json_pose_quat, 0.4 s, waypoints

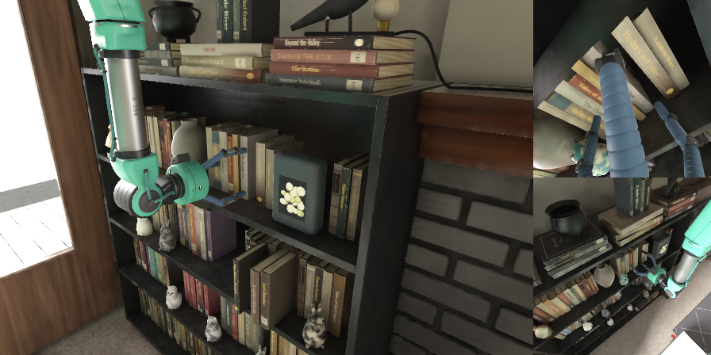R 783 -62 399, 100 1 -5, 1 -100 0, 128. Camera 162 -711 715, 71 61 -36, 65 -76 1
{"arm": {"position": [0.783, -0.062, 0.399], "rotation": [0.004, -0.726, -0.003, -0.688], "gripper": 0.128}}

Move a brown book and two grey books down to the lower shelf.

{"arm": {"position": [0.791, -0.062, 0.399], "rotation": [0.003, -0.726, -0.002, -0.688]}}
